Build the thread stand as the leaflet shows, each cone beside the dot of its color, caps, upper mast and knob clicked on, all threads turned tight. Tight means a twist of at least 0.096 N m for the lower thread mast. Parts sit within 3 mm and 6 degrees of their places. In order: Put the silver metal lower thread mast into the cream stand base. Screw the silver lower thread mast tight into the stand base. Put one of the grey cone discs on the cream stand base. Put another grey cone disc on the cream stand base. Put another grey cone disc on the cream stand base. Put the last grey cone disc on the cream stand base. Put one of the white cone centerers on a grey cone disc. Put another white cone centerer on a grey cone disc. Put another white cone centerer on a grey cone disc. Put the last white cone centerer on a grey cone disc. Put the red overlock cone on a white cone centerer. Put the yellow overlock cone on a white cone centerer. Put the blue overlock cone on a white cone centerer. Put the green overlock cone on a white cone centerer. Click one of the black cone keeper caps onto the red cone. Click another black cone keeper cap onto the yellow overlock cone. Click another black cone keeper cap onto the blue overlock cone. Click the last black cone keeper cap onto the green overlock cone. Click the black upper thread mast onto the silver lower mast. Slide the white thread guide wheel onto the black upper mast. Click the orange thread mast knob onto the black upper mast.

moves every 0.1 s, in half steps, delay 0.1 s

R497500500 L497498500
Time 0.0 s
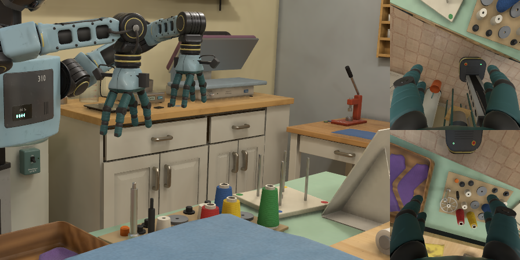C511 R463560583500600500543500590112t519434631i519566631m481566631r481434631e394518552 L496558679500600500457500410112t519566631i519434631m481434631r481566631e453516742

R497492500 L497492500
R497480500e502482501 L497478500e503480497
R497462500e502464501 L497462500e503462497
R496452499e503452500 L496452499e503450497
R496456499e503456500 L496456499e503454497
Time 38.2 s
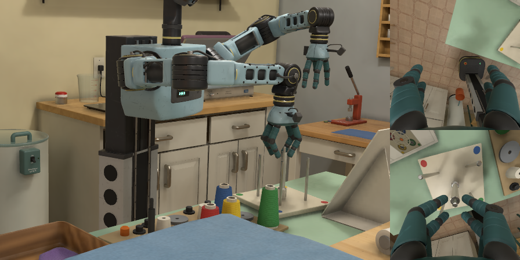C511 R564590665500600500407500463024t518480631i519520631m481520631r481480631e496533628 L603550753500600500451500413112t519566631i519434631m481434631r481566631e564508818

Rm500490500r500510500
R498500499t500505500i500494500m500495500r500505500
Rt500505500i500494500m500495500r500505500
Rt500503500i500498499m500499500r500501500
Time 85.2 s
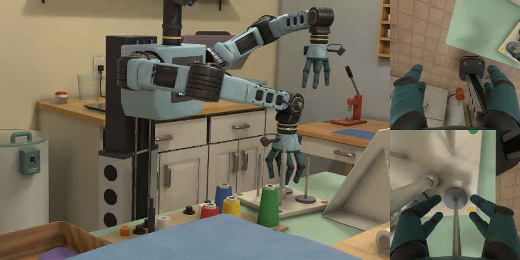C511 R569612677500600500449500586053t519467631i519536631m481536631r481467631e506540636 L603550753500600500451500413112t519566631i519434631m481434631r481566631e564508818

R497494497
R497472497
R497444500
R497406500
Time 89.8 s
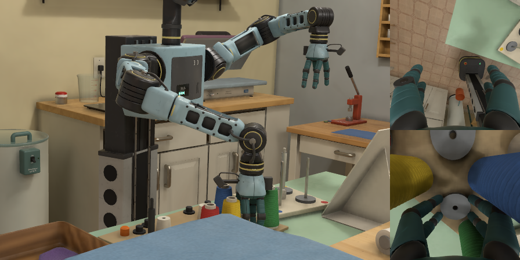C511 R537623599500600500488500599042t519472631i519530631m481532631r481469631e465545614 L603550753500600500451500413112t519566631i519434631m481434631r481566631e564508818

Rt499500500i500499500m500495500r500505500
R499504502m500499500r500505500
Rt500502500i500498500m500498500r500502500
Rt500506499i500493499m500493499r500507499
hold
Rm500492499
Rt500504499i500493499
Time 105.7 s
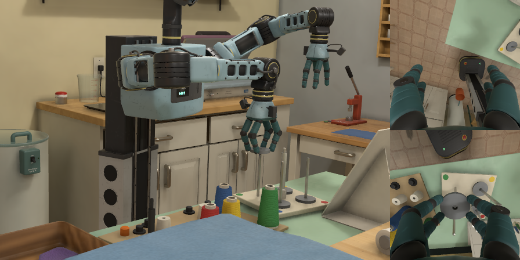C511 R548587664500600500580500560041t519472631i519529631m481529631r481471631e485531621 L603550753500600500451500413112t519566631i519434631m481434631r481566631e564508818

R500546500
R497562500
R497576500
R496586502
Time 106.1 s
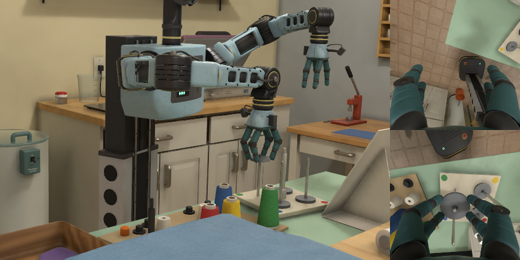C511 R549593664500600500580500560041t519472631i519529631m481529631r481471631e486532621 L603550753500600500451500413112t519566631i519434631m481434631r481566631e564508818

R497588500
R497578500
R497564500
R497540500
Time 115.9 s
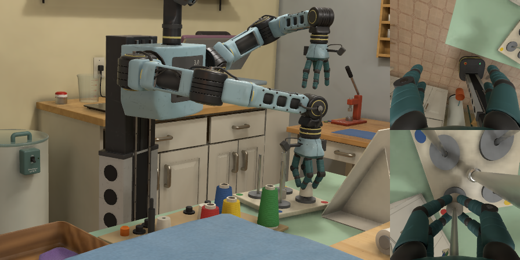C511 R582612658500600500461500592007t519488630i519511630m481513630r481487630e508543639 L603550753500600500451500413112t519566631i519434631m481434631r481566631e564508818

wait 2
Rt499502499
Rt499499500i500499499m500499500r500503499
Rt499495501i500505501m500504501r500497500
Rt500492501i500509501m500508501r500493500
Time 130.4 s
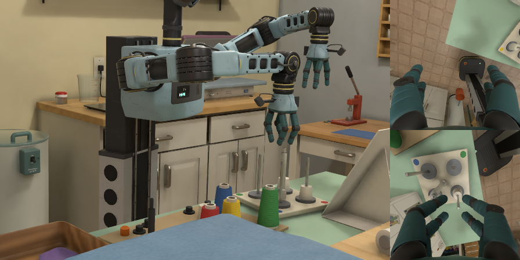C511 R562581671501600500459500591025t519479631i519521631m481521631r481479631e497528629 L603550753500600500451500413112t519566631i519434631m481434631r481566631e564509818

R372518379500564503500e353512429
R370528378500566503500e346520441
R369532376500566503500
R369532376500566503500
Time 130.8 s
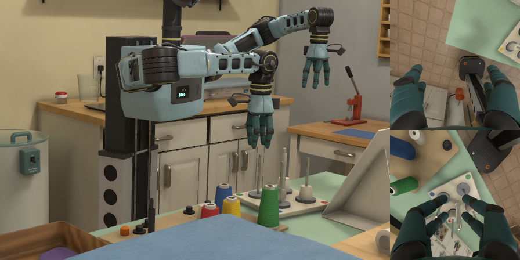C511 R544582653501600500490500600025t519479631i519521631m481521631r481479631e475529617 L603550753500600500451500413112t519566631i519434631m481434631r481566631e564509818

R368534378500566503500
R372538382500564503500
R378548387500560503500
R397568405499550502500
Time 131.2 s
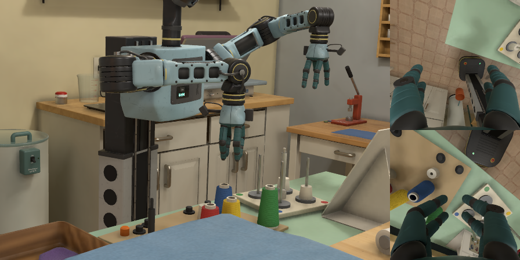C511 R524587634501600500525500597025t519479631i519521631m481521631r481479631e450534614 L603550753500600500451500413112t519566631i519434631m481434631r481566631e564509818

R423592430499538502500
R451602459499524502500
R473598480
R488574493
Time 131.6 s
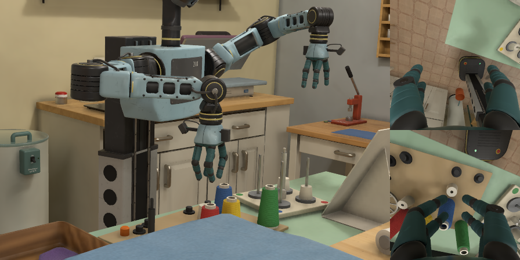C511 R511599621501600501546499589025t519479631i519521631m481521631r481479631e434540617 L602550753500600500451500413112t519566631i519434631m481434631r481566631e564509818

R494544498
hold
hold
hold
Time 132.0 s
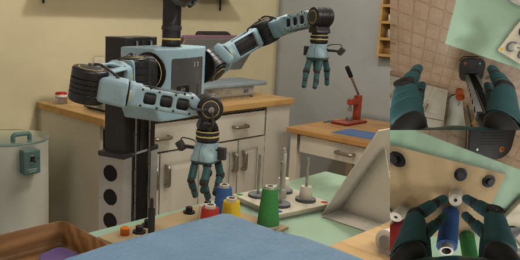C511 R510609620500600500548500588025t519479631i519521631m481521631r481479631e434541617 L603550753500600500451500413112t519566631i519434631m481434631r481566631e564509818

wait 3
R500498503
hold
hold
R500498503
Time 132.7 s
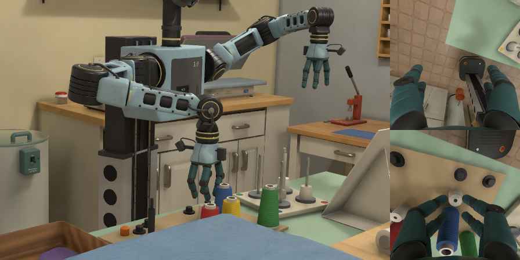C511 R510609620500600500548500587025t519479631i519521631m481521631r481479631e434541617 L603550753500600500451500413112t519566631i519434631m481434631r481566631e564509818

hold
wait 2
R499516502
R499534502
R497548500
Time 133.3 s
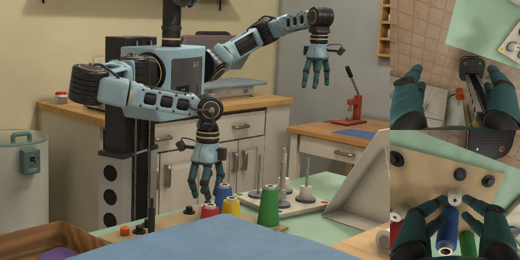C511 R510609620500600500548500587025t519479631i519521631m481521631r481479631e434541617 L603550753500600500451500413112t519566631i519434631m481434631r481566631e564509818

R497550500
R497536500
hold
R499508502
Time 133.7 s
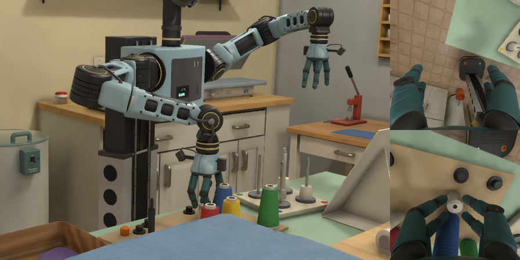C511 R510616620500600500548500587025t519479631i519521631m481521631r481479631e436542616 L603550753500600500451500413112t519566631i519434631m481434631r481566631e564509818

hold
hold
hold
Rt500504500i500495500m500496500r500505500
hold
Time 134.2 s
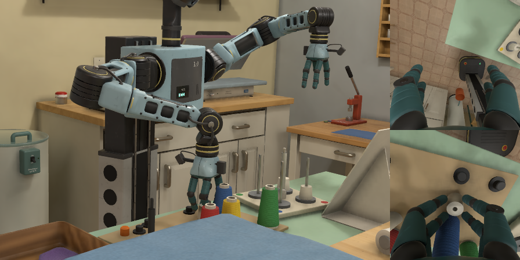C511 R510618620500600500548500587025t519479631i519521631m481521631r481479631e436542616 L603550753500600500451500413112t519566631i519434631m481434631r481566631e564509818

Rt500504500i500495500m500496500
Rt500504500i500495500m500496500r500505500
R499498502t500504500m500496500
Rt500502500i500496499m500497499r500503499
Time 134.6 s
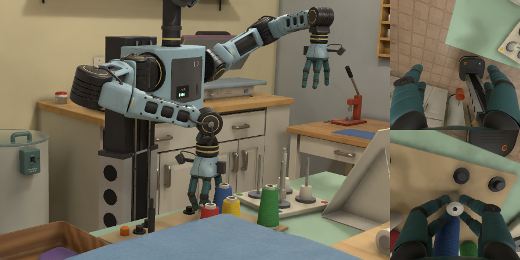C511 R510618620500600500548500587015t519484631i519515631m481516631r481485631e436542616 L603550753500600500451500413112t519566631i519434631m481434631r481566631e564509818

Rt500504499i500492498m500493498r500507498
Ri500494498m500495498r500506498
R499494502i500494498
R499472502t500503499m500497499
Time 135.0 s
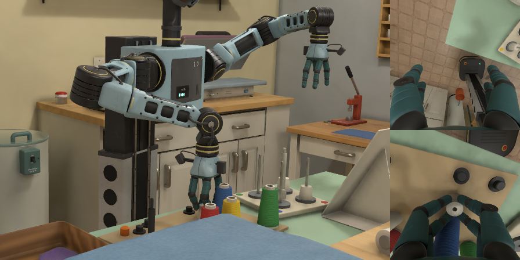C511 R510618620500600500548500587008t519487631i519511631m481512630r481488630e436542616 L603550753500600500451500413112t519566631i519434631m481434631r481566631e564509818

R499442502r500505498
R503404503
R510378506499498502500i500494498m500496499r500506498
R539368519499494502500t500503499i500493498m500495499e536470491 Le500500500
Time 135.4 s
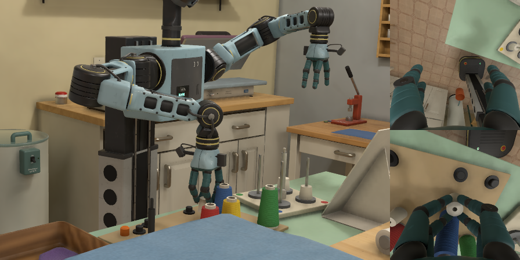C511 R510611620501600500548500587007t519488630i519511631m481512630r481488630e434541617 L603550753500600500451500413112t519566631i519434631m481434631r481566631e564509818

R568374534499488502500t500504499i500492497m500494498r500507498e577460484
R606394551500484500500
R635416564502480501500i500494498
R654438575502476501500t500502499i500495498m500496499r500505498
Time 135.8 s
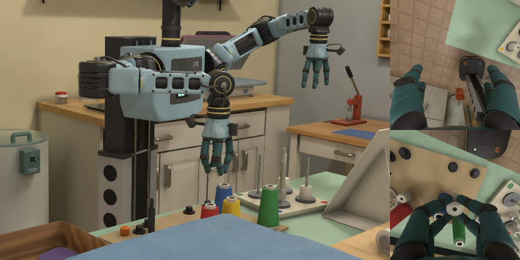C511 R519592624500600499544500590005t519489630i519510631m481511630r481489630e443536615 L602550753500600500451500413112t519566631i519434631m481434631r481566631e564509818

R663450580500474500500t499501500i500496499m500498500r500504499
R666458582498474499500i500497499m500499500r500503499
R660464580500476497500t499500500i500498499m500499500r500502499e666470551
R632480567500480497500m500499500
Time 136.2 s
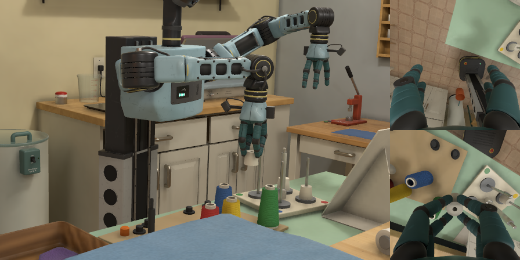C511 R540584633499600500534501594006t519488631i519511631m481511630r481488631e469530616 L603550753500600500451500413112t519566631i519434631m481434631r481566631e564509818

R595496549500484497500i500499500r500501500
R554504530m500500499
hold
Rt500499500
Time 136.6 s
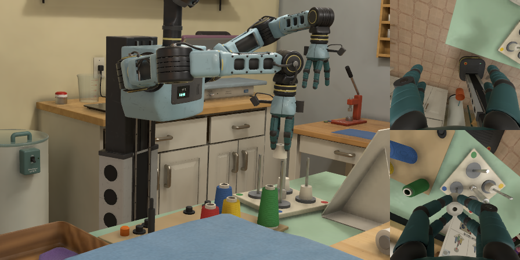C511 R561581644498600500523501597007t518488631i519512631m481512631r481488631e487528623 L603550753500600500451500413112t519566631i519434631m481434631r481566631e564509818

R500500500m500500501
hold
Rt500501500i500497499m500498500r500503499
R498502499t500502500
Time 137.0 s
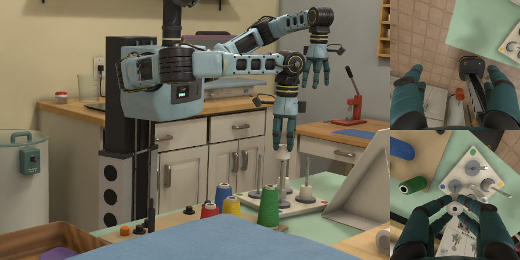C511 R562581644500600500523501597009t519487631i519512631m481512631r481488631e488528623 L603550753500600500451500413112t519566631i519434631m481434631r481566631e564509818

R498508499
R498516499t500501500i500498499m500499500r500502499
R497524500
R497534500
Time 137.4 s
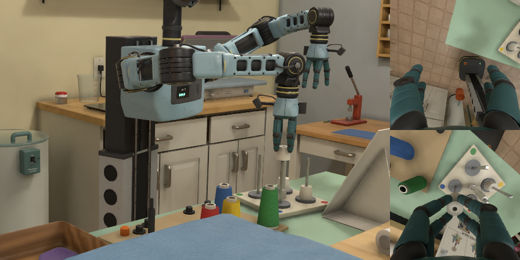C511 R562582644500600500523501597008t519488631i519512631m481512631r481488631e488529623 L603550753500600500451500413112t519566631i519434631m481434631r481566631e564509818

R497552500i500498499m500500499
R497570500r500501500
R497584500
R497590500t500499500i500499500e506536500
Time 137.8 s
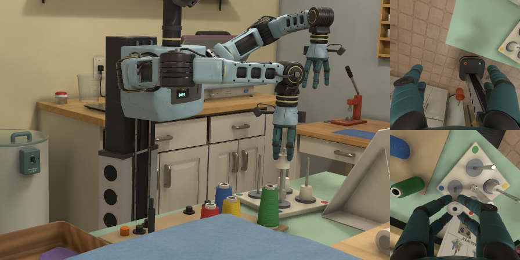C511 R562589644500600499523501597008t519488631i519512631m481512631r481488631e489532623 L603550753500600500451500413112t519566631i519434631m481434631r481566631e564509818

R497592500e509532502
R497590500
R497580500
R497564500
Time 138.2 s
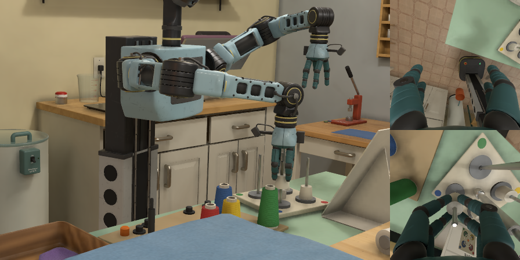C511 R562602644499600500523501597009t519487631i519512631m481512630r481487631e490537623 L603550753500600500451500413112t519566631i519434631m481434631r481566631e564509818

R497542500t500501500i500498499m500500501
hold
hold
hold
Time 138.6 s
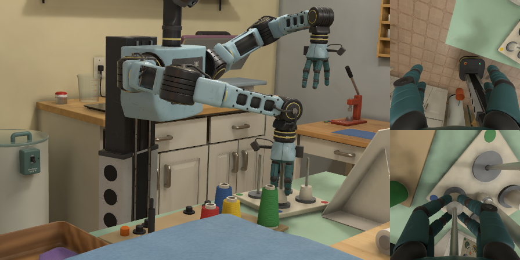C511 R562612644499600500523501597009t519487631i519512631m481513631r481487631e490541623 L603550753500600500451500413112t519566631i519434631m481434631r481566631e564509818

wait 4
R496498499
hold
hold
hold
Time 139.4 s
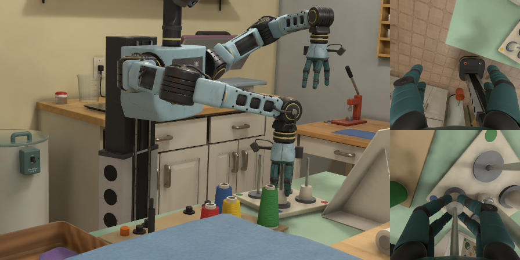C511 R562612644500600500523501597009t519487631i519512631m481513631r481487631e490541623 L603550753500600500451500413112t519566631i519434631m481434631r481566631e564509818

Ri500499500
Rr500501500
Rt500499500i500501500m500501500r500499500
Rt500496500i500503500m500504500r500496500
Rt500494500i500505500m500506500r500494500
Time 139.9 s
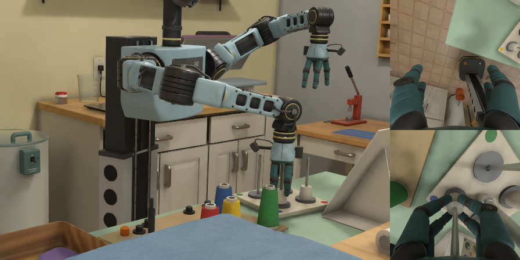C511 R562612644500600500523501597009t519487631i519512632m481513631r481487632e490541623 L603550753500600500451500413112t519566631i519434631m481434631r481566631e564509818

Rt500493500i500509500m500509500r500492500
Ri500506500m500505500r500495500
hold
R499496502
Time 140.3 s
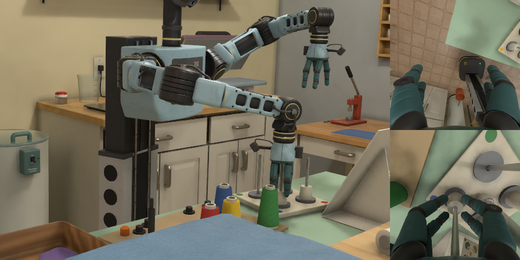C511 R562612644500600500523501597024t519480631i519520632m481520631r481480632e490541623 L603550753500600500451500413112t519566631i519434631m481434631r481566631e564509818

R499476502
R499448502
R498412499
R494386498e491452498
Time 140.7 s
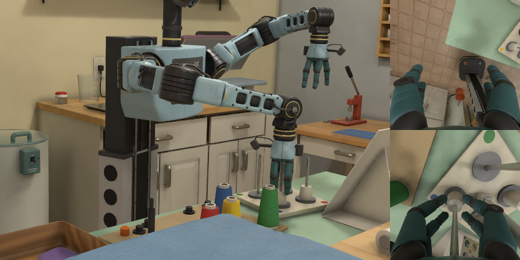C511 R562609644500600499523501597026t519479631i519521632m481521631r481479632e490540623 L603550753500600500451500413112t519566631i519434631m481434631r481566631e564509818

R483372486500502500500
R467372467500504500500
R441396440500510500500
R413430411502514501500
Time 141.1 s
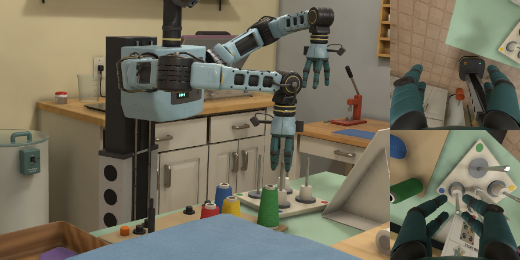C511 R561591643500600499523501597026t519479631i519521632m481521631r481479632e486532622 L603550753500600500451500413112t519566631i519434631m481434631r481566631e564509818

R393466388502518501500e386496461
R380494375502518501500e375508465
R376512371500520503500e373514474
R373520372500520503500
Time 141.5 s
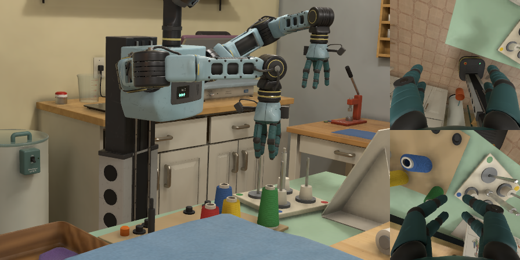C511 R547583628501600500531500595026t519479631i519521632m481521631r481479632e470530616 L603550753500600500451500413112t519566631i519434631m481434631r481566631e564509818

R373522372500522503500
R373524372499520502500
R374524370499520502500
R374526370499520502500
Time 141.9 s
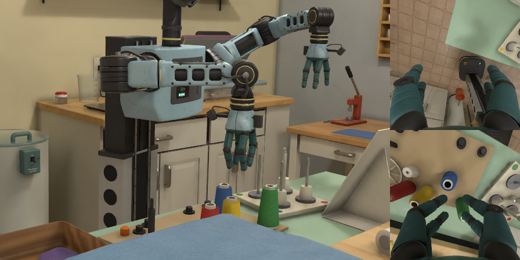C511 R528586608501600500541499591026t519479631i519521632m481521631r481479632e451534614 L603550753500600500451500413112t519566631i519434631m481434631r481566631e564509818

R377534376499520502500
R385546385499520502500
R409570410499516502500
R435592437
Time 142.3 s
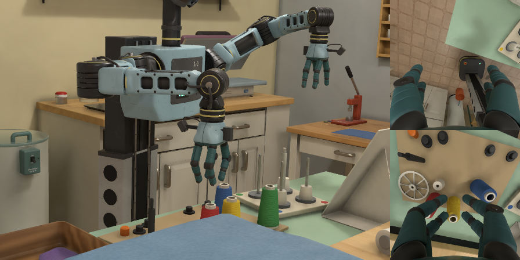C511 R510591588501600501550499586026t519479631i519521632m481521631r481479632e437538616 L602550753500600500451500413112t519566631i519434631m481434631r481566631e564509818

R462598465
R480588483
R490560494
hold
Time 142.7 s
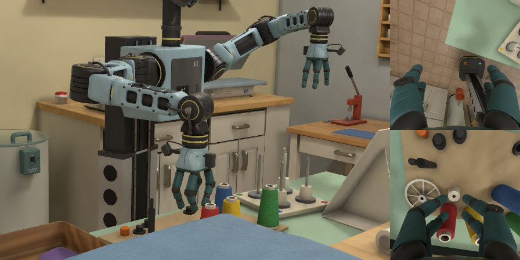C511 R502605580500600501554499584026t519479631i519521632m481521631r481479632e435540616 L602550753500600500451500413112t519566631i519434631m481434631r481566631e564509818

hold
hold
R497500503
hold
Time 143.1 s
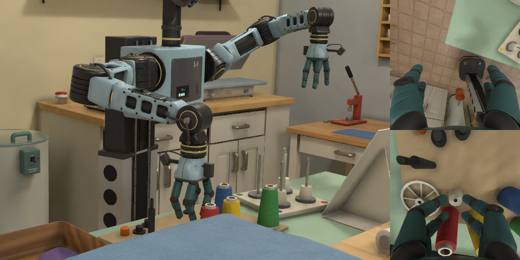C511 R501609580500600500554500584026t519479631i519521632m481521631r481479632e435541616 L602550753500600500451500413112t519566631i519434631m481434631r481566631e564509818

R499502502
R499516502
R500534503500502500500
R500546503
R500548503
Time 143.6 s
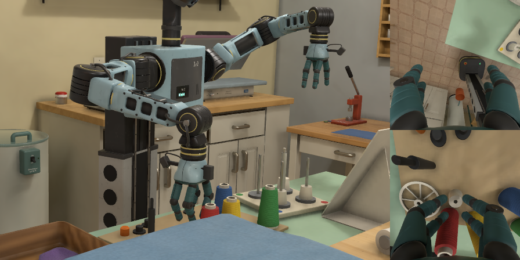C511 R501611580500600500554500584026t519479631i519521632m481521631r481479632e435541616 L602550753500600500451500413112t519566631i519434631m481434631r481566631e564509818

R499536502
hold
hold
hold
